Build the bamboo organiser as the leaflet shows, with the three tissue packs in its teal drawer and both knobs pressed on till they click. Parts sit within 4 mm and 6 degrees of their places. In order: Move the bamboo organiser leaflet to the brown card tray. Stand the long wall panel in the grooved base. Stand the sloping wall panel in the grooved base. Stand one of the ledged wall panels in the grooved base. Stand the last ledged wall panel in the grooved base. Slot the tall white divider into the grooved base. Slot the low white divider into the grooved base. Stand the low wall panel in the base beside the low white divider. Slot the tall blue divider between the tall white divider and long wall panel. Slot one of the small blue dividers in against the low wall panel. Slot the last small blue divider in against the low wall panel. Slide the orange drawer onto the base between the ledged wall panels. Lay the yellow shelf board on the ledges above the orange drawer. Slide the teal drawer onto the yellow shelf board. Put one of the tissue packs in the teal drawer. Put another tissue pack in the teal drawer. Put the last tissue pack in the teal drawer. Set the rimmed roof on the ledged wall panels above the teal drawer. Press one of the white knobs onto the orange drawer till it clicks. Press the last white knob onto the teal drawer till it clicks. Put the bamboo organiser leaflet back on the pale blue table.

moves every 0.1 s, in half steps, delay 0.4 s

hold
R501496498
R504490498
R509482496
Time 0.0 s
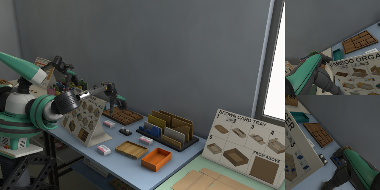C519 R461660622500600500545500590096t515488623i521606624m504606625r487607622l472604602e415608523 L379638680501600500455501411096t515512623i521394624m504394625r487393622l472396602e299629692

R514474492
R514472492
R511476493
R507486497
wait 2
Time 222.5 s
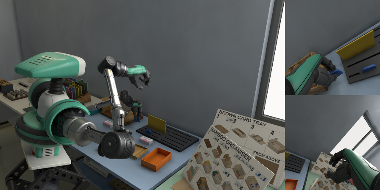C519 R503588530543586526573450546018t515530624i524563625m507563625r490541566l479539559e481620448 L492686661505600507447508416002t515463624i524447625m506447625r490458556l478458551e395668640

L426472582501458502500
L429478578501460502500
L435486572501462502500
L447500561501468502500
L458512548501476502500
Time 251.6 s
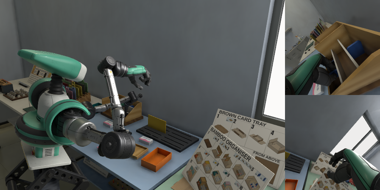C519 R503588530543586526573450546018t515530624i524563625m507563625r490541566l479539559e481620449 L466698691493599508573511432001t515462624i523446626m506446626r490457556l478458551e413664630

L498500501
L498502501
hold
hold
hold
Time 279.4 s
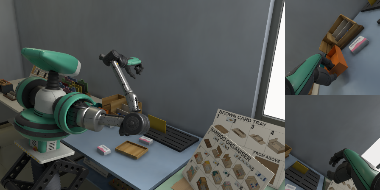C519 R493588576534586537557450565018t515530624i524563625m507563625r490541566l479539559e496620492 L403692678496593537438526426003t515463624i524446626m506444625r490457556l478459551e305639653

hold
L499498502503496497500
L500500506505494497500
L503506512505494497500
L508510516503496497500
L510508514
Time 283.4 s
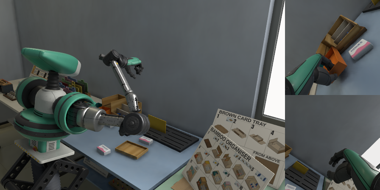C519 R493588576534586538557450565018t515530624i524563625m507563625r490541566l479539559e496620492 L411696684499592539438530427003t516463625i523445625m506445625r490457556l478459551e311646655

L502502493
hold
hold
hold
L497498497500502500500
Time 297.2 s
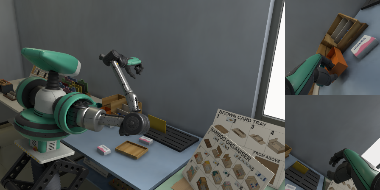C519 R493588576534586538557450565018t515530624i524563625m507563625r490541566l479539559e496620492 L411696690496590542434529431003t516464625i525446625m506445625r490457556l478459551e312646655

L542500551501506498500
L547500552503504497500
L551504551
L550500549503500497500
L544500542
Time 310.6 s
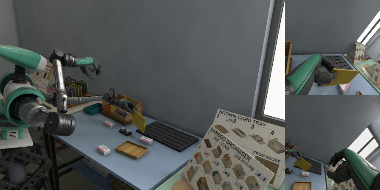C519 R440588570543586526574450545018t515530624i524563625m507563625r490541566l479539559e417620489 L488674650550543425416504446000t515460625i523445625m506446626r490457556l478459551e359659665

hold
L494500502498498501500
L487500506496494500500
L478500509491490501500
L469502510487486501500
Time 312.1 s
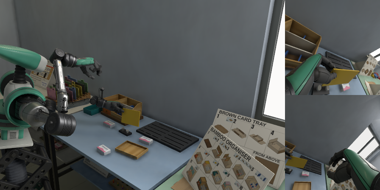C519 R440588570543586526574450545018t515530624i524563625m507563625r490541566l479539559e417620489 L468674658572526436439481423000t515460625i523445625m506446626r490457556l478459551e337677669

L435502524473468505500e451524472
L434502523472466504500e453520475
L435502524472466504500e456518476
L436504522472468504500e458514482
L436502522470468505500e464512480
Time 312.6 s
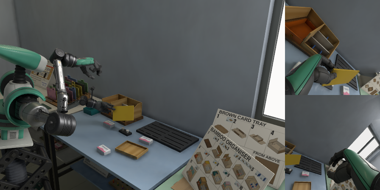C519 R440588570543586526574450545018t515530624i524563625m507563625r490541566l479539559e417620489 L452675665587516454463460416000t515460625i523445625m506446626r490457556l478459551e323688658

L436502522471468506500e469512473
L436502522471468506500e473508472
L437502521473468505500e473504484
L437502521473468505500e477506482
L437500523473468505500e483508473
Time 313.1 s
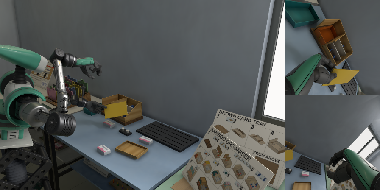C519 R440588570543586526574450545018t515530624i524563625m507563625r490541566l479539559e417620489 L436675672597511478489439422000t515460625i523445625m506446626r490457556l478459551e312692653

L438500522470468505500e490508466
L438500522470466505500
L438502522473468505500
L438502522473468505500
L441504523473468505500
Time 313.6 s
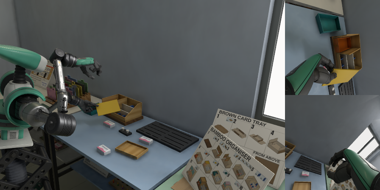C519 R440588570543586526574450545018t515530624i524563625m507563625r490541566l479539559e417620489 L419675679599513503512422439000t515460625i523445625m506446626r490457556l478459551e305694647

L446506520473470505500e508502476
L454508517477476505500
L462510515482480505500
L470510512486484504500t500474489i498513495m499512494
L479510508489488502500
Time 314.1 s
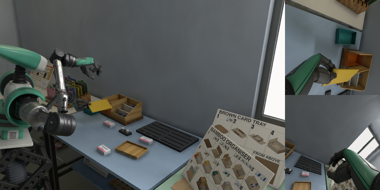C519 R440588570543586526574450545018t515530624i524563625m507563625r490541566l479539559e417620489 L404676685594520527529411465000t515460625i523445625m506446626r490457556l478459551e305695639

L489510505
L496510500497496499500
L498506501t502473487i497510495m501512494
hold
hold
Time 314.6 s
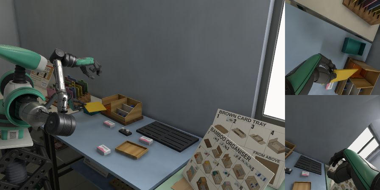C519 R440588570543586526574450545018t515530624i524563625m507563625r490541566l479539559e417620489 L395678689589526537535408481000t514460625i524446625m505446626r490457556l478459551e306696635

hold
hold
L500502500501502497500
L500504504503504493500t503473488
L502506506502506489500
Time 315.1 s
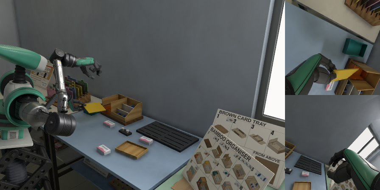C519 R440588570543586526574450545018t515530624i524563625m507563625r490541566l479539559e417620489 L395679689589526538535408483000t514460625i523446625m507446626r490457556l478459551e305696634

L503508508502506485500
L506510510500506486500
L510512515502504489500
L513508518e496500509
L515508516501500497500e505500516
L513504513
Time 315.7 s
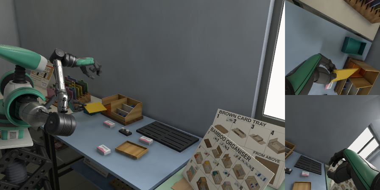C519 R440588570543586526574450545018t515530624i524563625m507563625r490541566l479539559e417620489 L395680690591520535528406480000t514460625i523446625m507446626r490457556l478459551e301696632

L508502509
L503500505
hold
hold
hold
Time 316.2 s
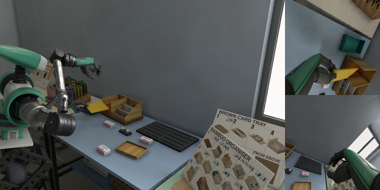C519 R440588570543586526574450545018t515530624i524563625m507563625r490541566l479539559e417620489 L399683694593515534523405479000t514460625i523446625m507446626r490457556l478459551e300696633

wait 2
L499498498502502499500
L500498500
L502498503502502499500
L506498506t504473488
L507498507
L507500507
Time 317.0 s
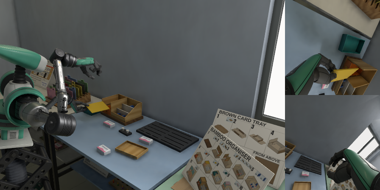C519 R440588570543586526574450545018t515530624i524563625m507563625r490541566l479539559e417620489 L399683694593514533522405478000t514460625i523446625m507446626r490457556l478459551e301696634

L507500507
L507498507
L507498507
L507500507
L508500509
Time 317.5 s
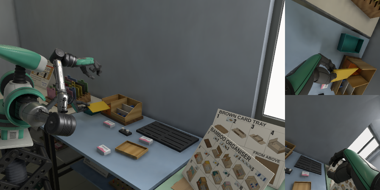C519 R440588570543586526574450545018t515530624i524563625m507563625r490541566l479539559e417620489 L401683696593514533522405478000t515460625i523446625m507446626r490457556l478459551e302696635

L508500509
L507498507
L506500506
L503500505
L503500505
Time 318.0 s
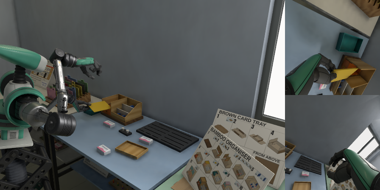C519 R440588570543586526574450545018t515530624i524563625m507563625r490541566l479539559e417620489 L403683698593514533522405478000t515460625i523446625m507446626r490457556l478459551e304696636

L501498502
hold
hold
hold
L501502502499500498500
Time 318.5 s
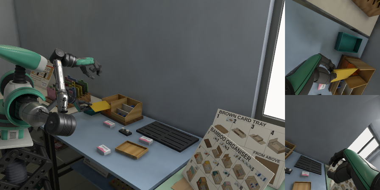C519 R440588570543586526574450545018t515530624i524563625m507563625r490541566l479539559e417620489 L404683699593514533522405478000t515460625i523446625m507446626r490457556l478459551e306696637

L501506502497500495500
L502510503494500490500
L503514505490498488500
L504518507488498484500
L504520507487498482500e490500488
L505520508487498482500
L506518510486498485500
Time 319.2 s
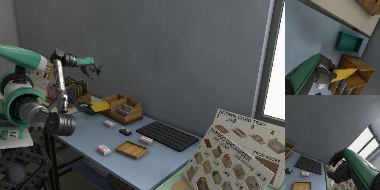C519 R440588570543586526574450545018t515530624i524563625m507563625r490541566l479539559e417620489 L404684700594512533519404480000t515460625i523446625m507446626r490457556l478459551e305696636

L508518509486500485500
L512518511489500486500
L519516519493500488500
L527510528495498492500
L535506537
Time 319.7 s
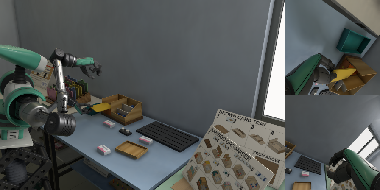C519 R440588570543586526574450545018t515530624i524563625m507563625r490541566l479539559e417620489 L406688702594503534506401492000t515460625i523446625m507446626r490457556l478459551e304696633

L540504541501500497500e533496538
L540504541t505472488e530494540
L538504538502500496500e530494536
L534504535
L529504531503500498500
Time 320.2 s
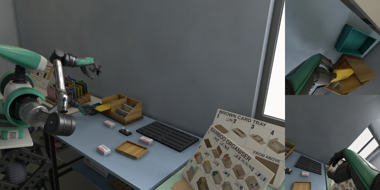C519 R440588570543586526574450545018t515530624i524563625m507563625r490541566l479539559e417620489 L411692707594497534497400498000t515460625i523446625m507446626r490457556l478459551e309696635

L522502524
L515502516
L508500509
hold
hold
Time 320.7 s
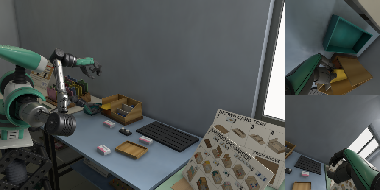C519 R440588570543586526574450545018t515530624i524563625m507563625r490541566l479539559e418620489 L421693717594494534495400496000t515460625i524445625m507446626r490457556l478459551e316694644

hold
Lt502486495i499506498m499507497
Lt499500500i500501500m500501500
Lt500501500i500499500m500499500
Lt500501500i500498500m500498500
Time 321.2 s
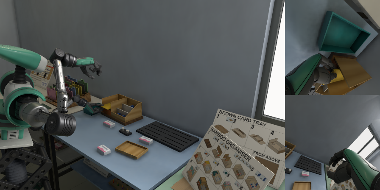C519 R440588570543586526574450545018t515530624i524563625m507563625r490541566l479539559e418620489 L423693719594494534495400496000t515460625i524445625m507446626r490457556l478459551e318693645

Lt500501500i500497500m500498500
Lt500502500i500497500m500497500
Lt500508499i500492500m500491499r500502504l500500502
Lt500507499r500501504l500501503
Li500496500m500496499r500502507l501502506
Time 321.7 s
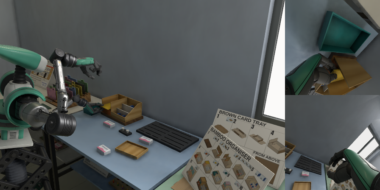C519 R440588570543586526574450545018t515530624i524563625m507563625r490541566l479539559e418620489 L423693719594494534495400496004t515463625i524444625m507444626r490457556l478459551e318693645

Lt500501500
Li500498501r500500503l500500503
Li500497501r500500502l500500502
Lr500500502
Li501496501
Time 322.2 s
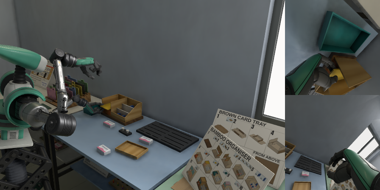C519 R440588570543586526574450545018t515530624i524563625m507563625r490541566l479539559e418620489 L423693719594493534494400496018t515470624i524438625m507436625r490459560l478460554e318693645

Lr500500502l501500501
L499500498i501496502
L494500494i501495502
L488502489
L481500481i500500499
L477498474i499503499
L478490476
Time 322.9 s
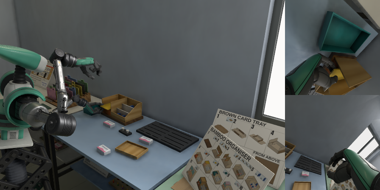C519 R440588570543586526574450545018t515530624i524563625m507563625r490541566l479539559e418620489 L423693719594494534495400496019t515470625i524436626m507436625r490459566l479461559e318693645

L484486482
L495486496
L507488507
L514492515
L516496518
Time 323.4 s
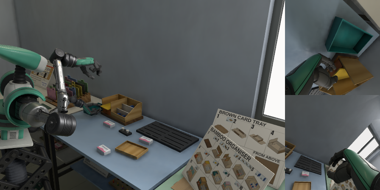C519 R440588570543586526574450545018t515530624i524563625m507563625r490541566l479539559e418620490 L418692714594494534495400496019t515470625i524436626m507436625r490459566l479461559e314695641

L516500518
L516498518e511494521
L514500515
L512498511
hold
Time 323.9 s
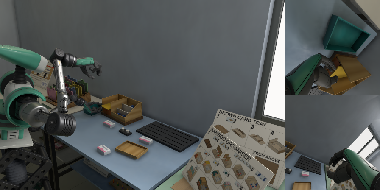C519 R440588570543586526574450545018t515530624i524563625m507563625r490541566l479539559e418620490 L420690716594494534495400496019t515470625i523436626m507436625r490459566l479461559e316694642

hold
hold
L495496496
L490494492
L483492487496498505500
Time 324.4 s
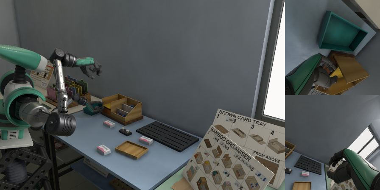C519 R440588570543586526574450545018t515530624i524563625m507563625r490541566l479539559e417620489 L423690719594493534495400496019t515470625i523436626m507436625r490459566l479461559e319693646

L475490487491496513500
L470488490483492522500
L467490497477488531500
L467492507472484541500
L468494513466484547500e554470556
L468496518464482548500e567462557
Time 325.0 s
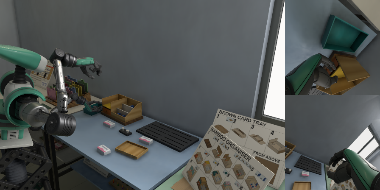C519 R440588570543586526574450545018t515530624i524563625m507563625r490541566l479539559e417620489 L420689717594498535498400499019t515470625i523436626m507436625r490459566l479461559e318694645

L471498518466482547500e574456543
L480498513476488537500e563464524
L488496507483492522500e542474514
L490500504490494514500e526484507
L493498504491496513500e520486506
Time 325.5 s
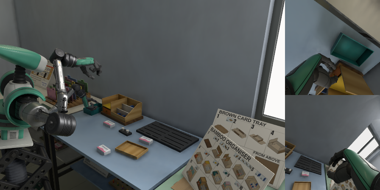C519 R440588570543586526574450545018t515530624i524563625m507563625r490541566l479539559e417620489 L411689719583538542530408525018t515470625i523436626m507436625r490459566l479461559e328688654

L493500504493496511500e519486507
L494500506493496511500e519486507
L496488519495492508500e547476485
L494480528496490505500e603448435
L489498505488492515500e624424412
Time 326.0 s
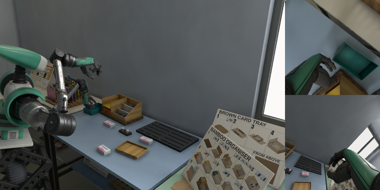C519 R440588570543586526574450545018t515530624i524563625m507563625r490541566l479539559e417620489 L407690720570560540545421540018t515470625i523436626m507436625r490459566l479461559e339682657

L480514491475492535500e611400444
L473512503468486546500e589382496
L470504516464482551500e569372534
L471506518464482551500e542380559
L471506518467482549500e516394578
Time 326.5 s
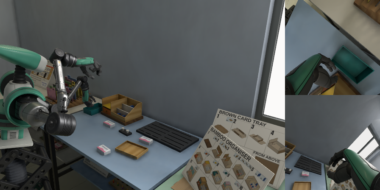C519 R440588570543586526574450545018t515530624i524563625m507563625r490541566l479539559e418620489 L405688724563568539549427548018t515470625i523436626m507436625r490459566l479461559e356672648

L476508515470484543500e493412590
L481512512476488534500e476438586
L488514510483492522500e469464574
L494514506493496511500e477486545
L498510501498498504500
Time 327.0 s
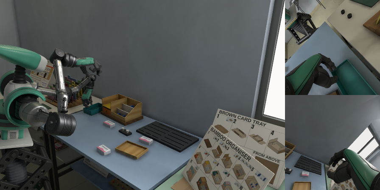C519 R440588570543586526574450545018t515530624i524563625m507563625r490541566l479539559e417620489 L397692725525595519563469571018t515470625i523436626m507436625r490459566l479461559e370644657

L499506498
hold
L500500500500500500500
hold
hold
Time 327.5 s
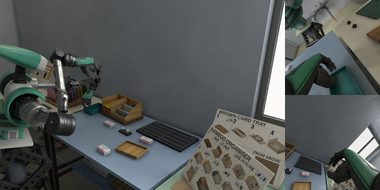C519 R440588570543586526574450545018t515530624i524563625m507563625r490541566l479539559e417620489 L394695727507599509563489577018t515470625i523436626m507436625r490459566l479461559e365635672

hold
L498508497
L496520493498502501500
L496532490498504501500
L497536492498504501500
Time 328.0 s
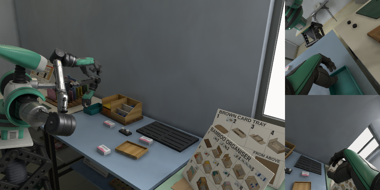C519 R440588570543586526574450545018t515530624i524563625m507563625r490541566l479539559e417620489 L394696726507599508563489577018t515470625i523436626m507436625r490459566l479461559e365635672

L498530494
L498520497
L500508500
L500502500
hold
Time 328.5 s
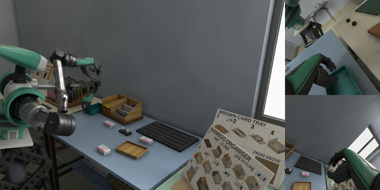C519 R440588570543586526574450545018t515530624i524563625m507563625r490541566l479539559e417620489 L393702725506600507564491576018t515470625i523436626m507436625r490459566l479461559e365638671

hold
Lt500494500i500506500m500504501
L500500500
Lt500494500i500506500m500505500
Lt500494500i500506500m500506500
Lt500495500i500506500m500506500
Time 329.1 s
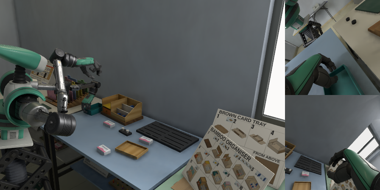C519 R440588570543586526574450545018t515530624i524563625m507563625r490541566l479539559e417620489 L393704725506600507564491576018t515470625i523436626m507436625r490459566l479461559e364639671

Lt500494500i500506500m500506500
Lt500495498i499504498m499502498
Lt502485494i498508496m499505496r500500498l500500499
Lt503477490i497511495m499509495r500500497l500500497
Lt503475489i497513495m499510495r500500497
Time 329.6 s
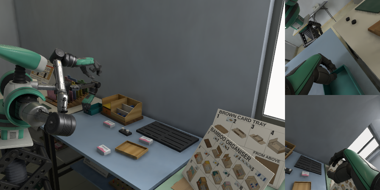C519 R440588570543586526574450545018t515530624i524563625m507563625r490541566l479539559e417620489 L393704725506600507564491576002t515461625i524445626m507444626r490459566l479461559e364639671

Lr500500497l501500497
Li497513494r500500497
L500496500r500500497l501499498
L500490500
L500482500r500499497l500500498
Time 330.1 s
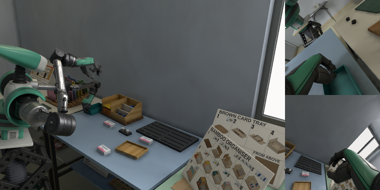C519 R440588570543586526574450545018t515530624i524563625m507563625r490541566l479539559e417620489 L393704725506600507564491576000t515459624i524446626m506446625r490459564l479461557e364639672

L500474500
L500462500r500499497l500500498
L499448498e518470487
L499434498e520454483
L502426499501502497500m500509496r500499499l500499499e520442483
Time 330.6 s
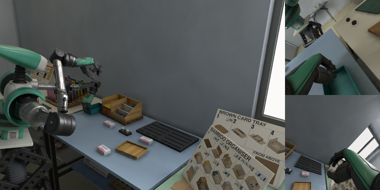C519 R440588570543586526574450545018t515530624i524563625m507563625r490541566l479539559e417620489 L393702725506600507564491576000t514459624i523447625m505446625r490459560l479460554e364639671

L501424502504506495500e518440479
L502428503507508493500e516442473
L502440503511512491500e518448465
L503452505514518489500e519454459
L505468508519524485500e520456449
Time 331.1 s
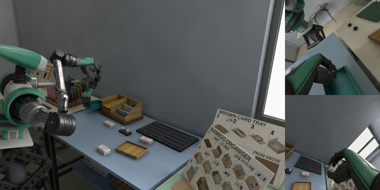C519 R440588570543586526574450545018t515530624i524563625m507563625r490541566l479539559e418620490 L393689725507600507564490576000t514460624i523447625m505446625r490458557l479459552e368630668

L507478512522526482500e516454447
L506490510523528481500e514454447
L507494512525530480500e508452450
L506496513525532480500e502444454
L506496513524530478500e492428465
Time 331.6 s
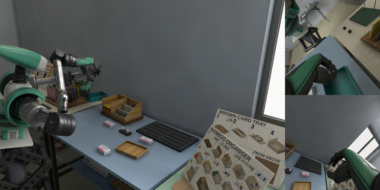C519 R440588570543586526574450545018t515530624i524563625m507563625r490541566l479539559e417620489 L394675727518597516572476565000t514460624i523447625m506446625r490458556l478459551e373617658

L506498513524530478500e484426475
L509496514524530478500e480430480
L507498515525532480500e479440485
L507498515524532482500e476444499
L507498515523534488500e472446504
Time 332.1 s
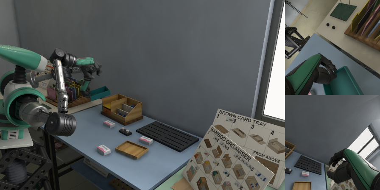C519 R440588570543586526574450545018t515530624i524563625m507563625r490541566l479539559e418620490 L397673730541587527579452537000t514460624i523447625m506446625r490458556l478459551e374604647

L509496514523534492500e470450512
L509496514522534498500e469456522
L509494514522536501500e469462526
L509494514520538506500e476474522
L509496514521538508500e489490509
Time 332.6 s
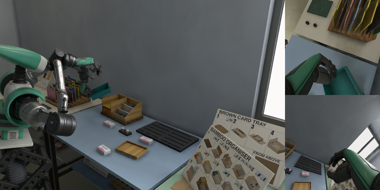C519 R440588570543586526574450545018t515530624i524563625m507563625r490541566l479539559e417620489 L400672734562573528575434503000t514460624i523447625m506446625r490458556l478459551e368588645

L510494515523536509500t503474488m500509496r499499499l500499500e498498501
L510494515521536511500e502502499
L510494512521538511500e502502499
L510496512521538511500e503504501
L510494515523538509500e499500503
